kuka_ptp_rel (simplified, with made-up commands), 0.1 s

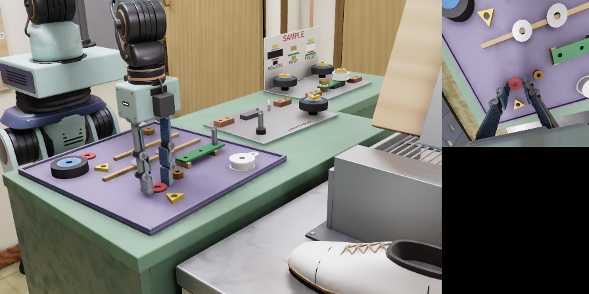R joints 11 53 -6 75 6 52 -18, 620 -147 30, 1 0 -100, 0 100 0, 34. Torso joints 429. Base. Camera 1318 -659 417, -67 65 -36, 71 71 -4

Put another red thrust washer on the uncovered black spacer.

PTP_REL {A1 0.02, A2 -1.27, A3 -0.05, A4 0.53, A5 -0.08, A6 0.67, A7 -0.04}
GRIP(28.1)
